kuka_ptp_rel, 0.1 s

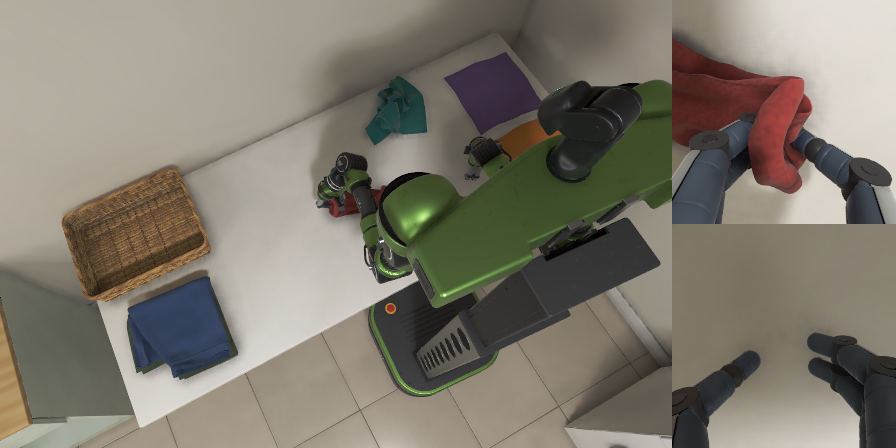R joints -3 -19 105 -26 -53 -137, 393 -246 52, 0 0 -100, -86 51 0, 39, tips 0 -28 145, 12 27 147, -12 27 147. L joints -7 3 82 -41 -91 -82, 471 250 44, 0 2 -100, 0 100 2, 4, tips 0 11 144, 12 -9 148, -12 -11 146. Torso joints 764. Base. Camera -159 455 1560, 34 -12 -93, -40 -92 -3

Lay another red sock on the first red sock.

R: GRIP(39.0)
L: PTP_REL {A1 -2.18, A2 0.54, A3 -1.11, A4 -2.61, A5 -1.80, A6 1.72}
L: GRIP(0.0)
